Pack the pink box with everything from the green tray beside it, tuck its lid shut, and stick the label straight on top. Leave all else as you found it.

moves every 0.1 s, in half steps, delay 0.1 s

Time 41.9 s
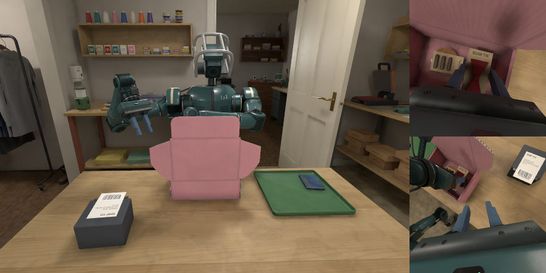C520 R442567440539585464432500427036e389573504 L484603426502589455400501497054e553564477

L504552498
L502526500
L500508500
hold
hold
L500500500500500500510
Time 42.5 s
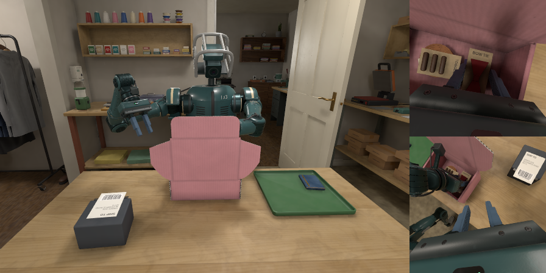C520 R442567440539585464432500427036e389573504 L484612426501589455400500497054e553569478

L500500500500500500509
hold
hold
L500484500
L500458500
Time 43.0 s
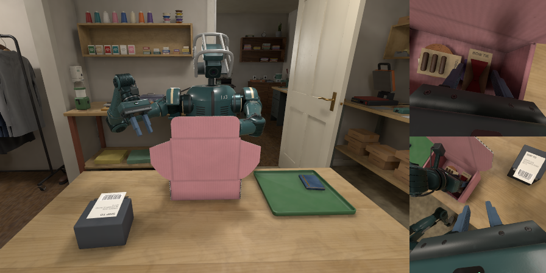C520 R442567440539585464432500427036e389573504 L484612426502589455400500497063e553569478

L501430506
L505410511
L528416513500502500516
L562442511
L589470508500502500500
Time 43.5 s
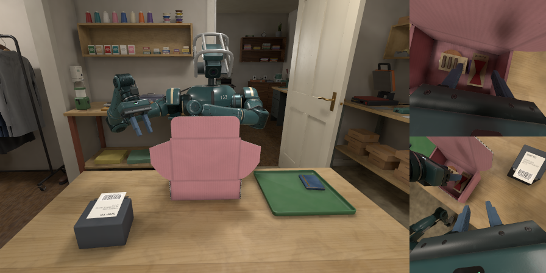C520 R442567440539585464432500427036e389573504 L488592428501589455400500498070e556560477

L601488507500504500500
L605498506
L607502504500504500500
L605504504
L605502504502504500500
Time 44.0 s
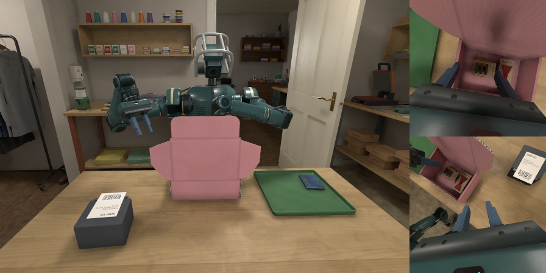C520 R442567440539585464432500427036e389573504 L516590430499589454400500501079e582561478

L603500504
L605500506500502500500
L605502506500504500500
L605502504
L605504504500504500500
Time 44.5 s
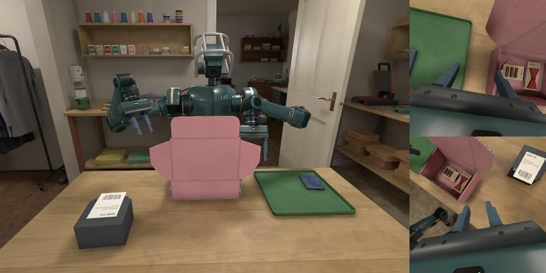C520 R442567440539585464432500427036e389573504 L545590431498589454400500504079e607564489

L603506504500504500500
L605510502500504500500
L603512500500506500500
L603516500
L604518498500504498500
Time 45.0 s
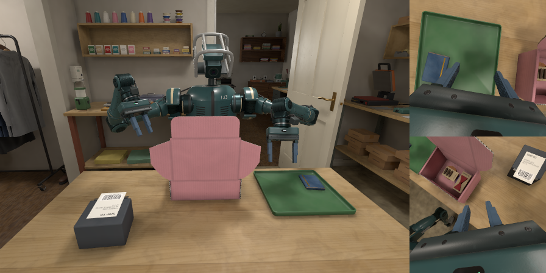C520 R442567440539585464432500427036e389573504 L573592432495589454400499509079e625566506

L602520498500506498500
L600520499500506500500
L593518500500504500500
L574514500500504500500
L546508499
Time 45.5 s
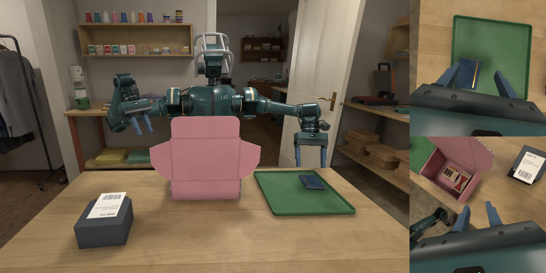C520 R442567440539585464432500427036e389573504 L599597431494589454401500514079e635566521

L520504500
hold
hold
L500524504500498500496
L501550506
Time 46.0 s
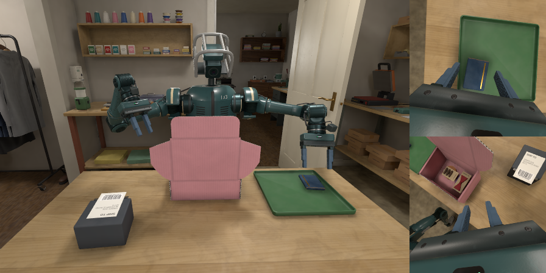C520 R442567440539585464432500427036e389573504 L603598431493589454401500514078e636566524

L500562504500498500500
L500558502500498500500
L500550500
L500540500
L500522500
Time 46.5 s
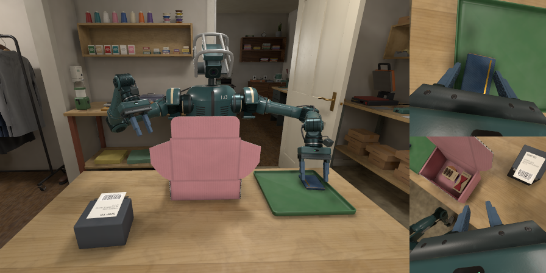C520 R442567440539585464432500427036e389573504 L603613432494589454401500513075e636570526

L500518500502500498460
L500516500502500498460
L502516500502498498460
L506516501504498496460
L502518502504500496460
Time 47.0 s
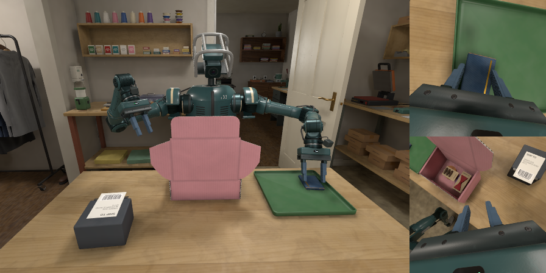C520 R442567440539585464432500427036e389573504 L603613432493588453401498512054e636570527

L500518500504500496460
L500516500502500496460
L500516500502500496466
hold
hold
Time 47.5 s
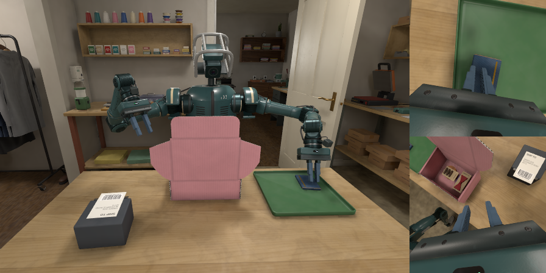C520 R442567440539585464432500427036e389573504 L603613431494588453401500512009e636570526

L502518502504500500500
hold
L502512502
L503488506
L503460510
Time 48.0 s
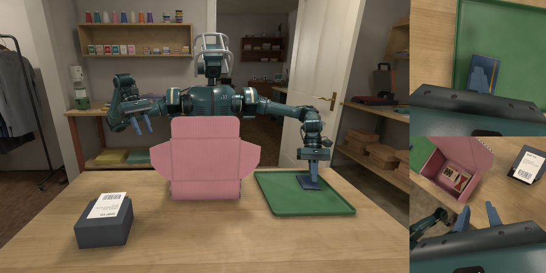C520 R442567440539585464432500427036e389573504 L603613432494588454401500512000e636570526

L501438508
L501440508
L500464504
hold
hold
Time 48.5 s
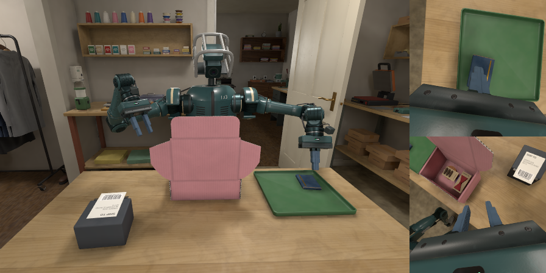C520 R442567440539585464432500427036e389573503 L604601434495589454401500512000e637567527

hold
L500500500500500500540
L500500500500500500540
L500500500500500500540
L500500500500500500540
L500500500500500500540
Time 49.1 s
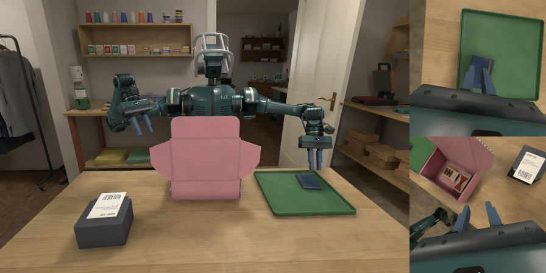C520 R442567440539585464432500427036e389573504 L604601434495589454401500512021e637567526

L500502500500500500540
L500502500500500500540
L500500500500500500540
hold
hold
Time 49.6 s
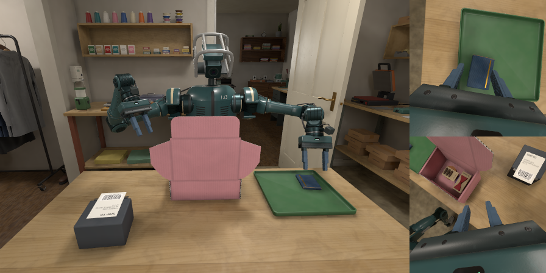C520 R442567440539585464432500427036e389573504 L604601434495589454401500512066e637567526

hold
hold
L494510501
L486528502
L482544502
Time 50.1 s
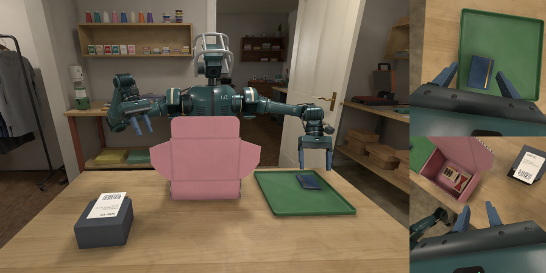C520 R442567440539585464432500427036e389573504 L603602434494589454401500512088e637567526

L484548500
L488544499
L494538499
L500528498e500500500
hold
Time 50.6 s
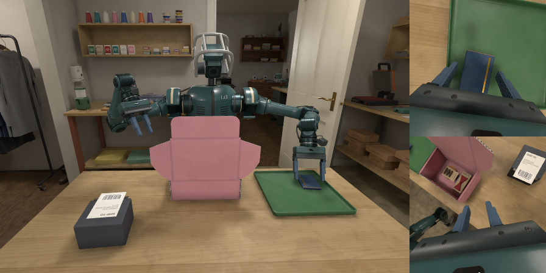C520 R442567440539585464432500427036e389573504 L599613434494589454401500512088e636570526

hold
hold
L500500500500500500460
L500500500500500500460
L500500500500500500460
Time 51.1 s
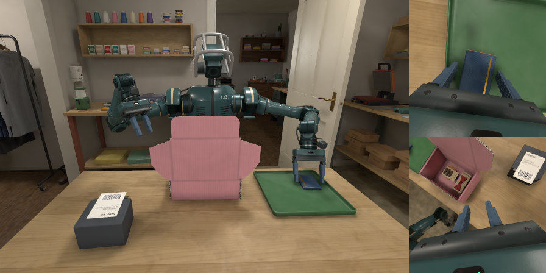C520 R442567440539585464432500427036e389573504 L600615433494589454401500512082e636570526

L500500500500500500460
L500500500500500500460
L500500500500500500490
L500486502500500500490
L501458506500500500490
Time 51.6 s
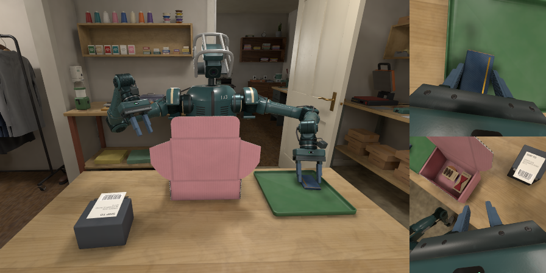C520 R442567440539585464432500427036e389573504 L600615434494589454401500512062e636570526

L501438508500500500490
L499436510500500500490
L501454508
L500478502
hold
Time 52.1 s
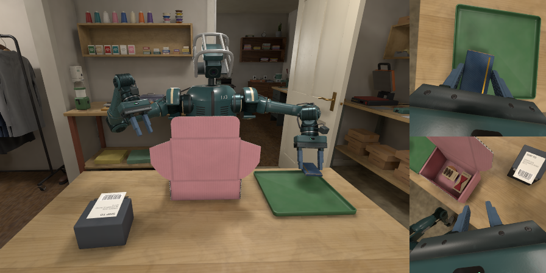C520 R442567440539585464432500427036e389573504 L600601436494589454401500512062e637567527

hold
hold
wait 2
L474492499500498500500
L445484498
L421476497500496500500
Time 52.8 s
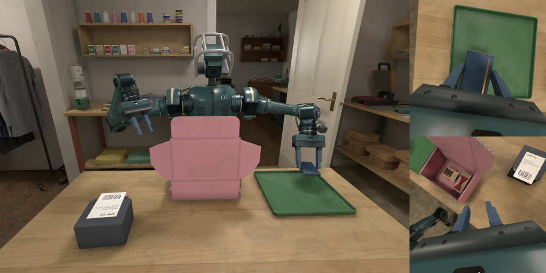C520 R442567440539585464432500427036e389573504 L596600435495589454401500511062e636567525

L409474496500494500500
L401472495500494500500
L401472495502494500500
L399474495500496500500e450490429
L399480495500496500500e446488432
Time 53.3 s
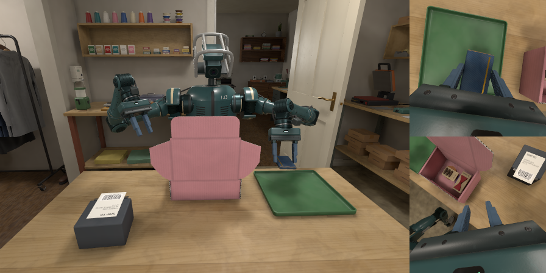C520 R442567440539585464432500427036e389573503 L571593434497589454400500506062e627567509

L399486493500496500500
L397490494500496500500
L397494494500496500500
L397496494
L397500494500498502500
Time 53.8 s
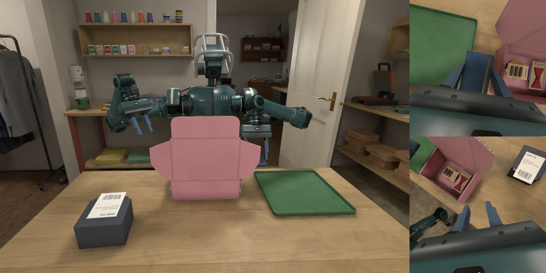C520 R442567440539585464432500427036e389573503 L543590433499589454400500503062e610565491

L397500494500498500500
L396500492498498500500
L397500494498496500500
L399500493
L397500494500498500500
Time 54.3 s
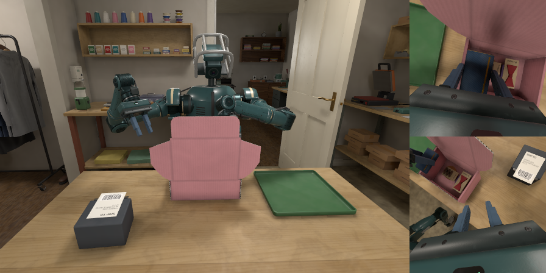C520 R442567440539585464432500427036e389573503 L514590431500589454400500499062e586563479

L397500494500498500500
L399504493500498502500
L412524490498498502500
L430548486498498500500
L462564486
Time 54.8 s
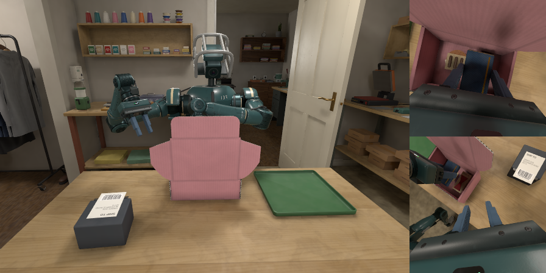C520 R442567440539585464432500427036e389573503 L488593429501589454400500497062e560561476

L488570487
L501564492
L502548496
L502524500
hold
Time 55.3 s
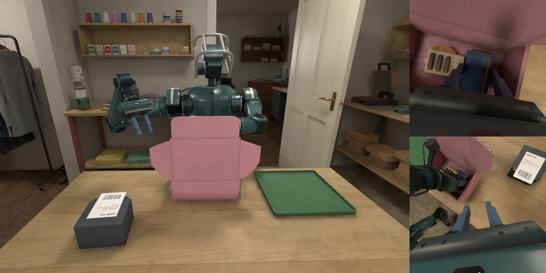C520 R442567440539585464432500427036e389573503 L485609427501589454400500497062e555568477

hold
L500502500
hold
hold
L500502500500500500513
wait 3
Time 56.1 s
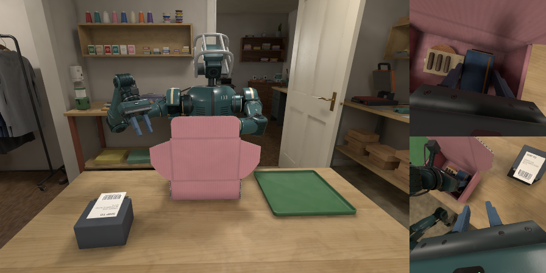C520 R442567440539585464432500427036e389573503 L485609427501589454400500497071e555569477

L500482500
L500452502
L503424508500502500461
L510408513500506500500
L529412509500514502500
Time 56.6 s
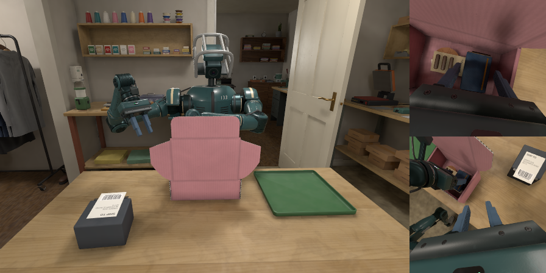C520 R442567440539585464432500427036e389573503 L486600428501589454400500498075e555564477

L553436502500528502500
L570460496500536502500
L574468494498538502500
L572468494498538502500
L572468496498538500500
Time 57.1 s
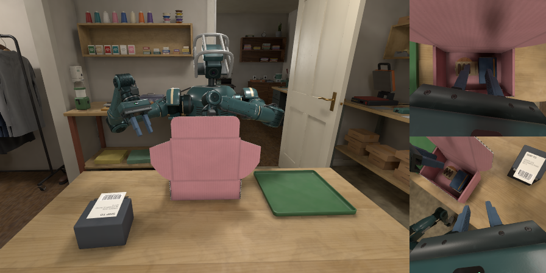C520 R442567440539585464432500427036e389573503 L500583428488588454403499523036e574559477

L574470496498538500500
L574470496500538502500
R504498496500496502500e502488496 L572470496500538502500
R511492487502488504500e508480485 L572468498498538502500
R516488478503478506500e517470472 L572468498498538502500
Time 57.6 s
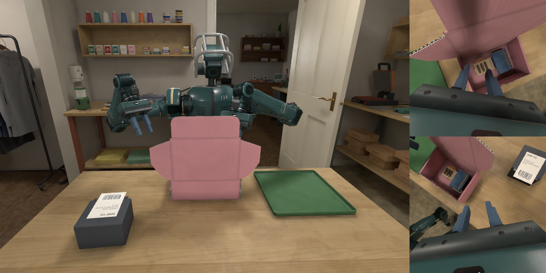C520 R442567439539585464433500426036e389572503 L520575427472587460417498556036e595559483

R521484471503470508500e526468463 L574470498498540502500
R522482467503468508500e531460458 L572470498498540502500
R526480467503468508500e534456460 L572470498498538502500
R524480467501466508500e536456462 L564474493498538500500
R525480469501466510500 L549480484498538500500
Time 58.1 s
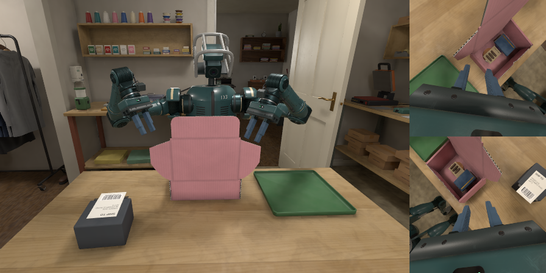C520 R448563432541588478455499411036e396563493 L540566426457586472443498582036e607558489

R522484463503468510500 L528490477500538502500
R521488457503468508500e549448468 L511498469500538502500
R516496448503468508500e551438474 L502504462498538502500
R509500439501468508500e569438468 L497506460498538500500
R509506437501470508500e585448468 L496506462498534500500
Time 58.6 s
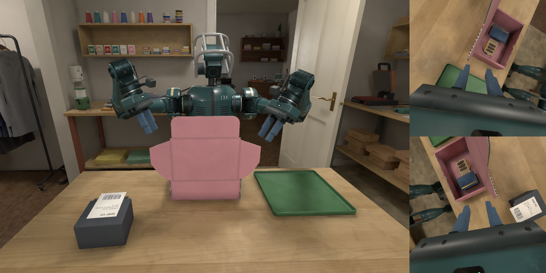C520 R453559421538592493485499401036e410549483 L547564419449585488475499597036e601555486

R506510445501478506500 L497506470498528500500
R502508462500486504500 L498504480498518500500
L499502490498508500500
R500502496498498502500
hold
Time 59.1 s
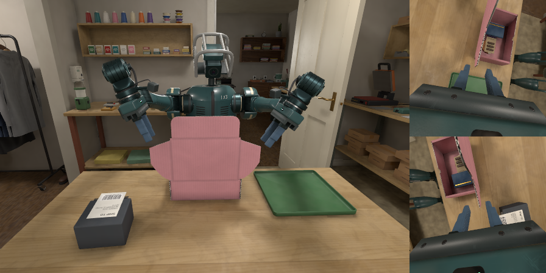C520 R455560409535594502503501400036e430539477 L546565412447585499497500600036e588549481

hold
hold
R504516500 L492516499
R510532499 L484534498
R512544497 L479546494498498500500
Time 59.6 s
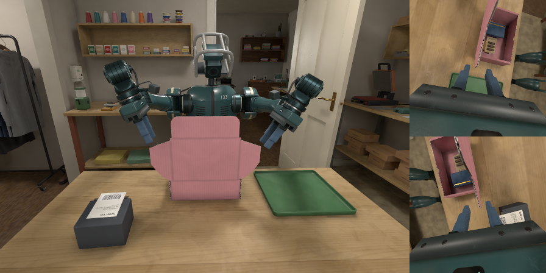C520 R455563409534594501504500400036e429540477 L545567412447585498497500600036e588550481

R512546497 L477548495
R512542499500498498500 L479544496
R510534499 L483534496498500500500
R506520497 L490520497
hold
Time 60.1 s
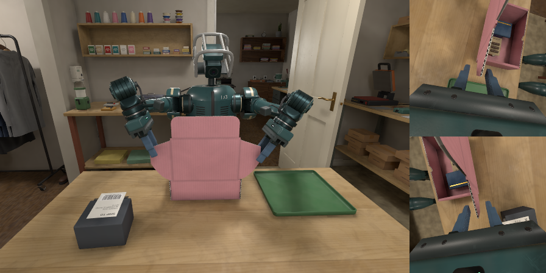C520 R458573408534594501504500400036e425548477 L540578411447585496496502600036e589557480

hold
R500498502500500500464 L500500502500500500464
hold
R500500500
hold
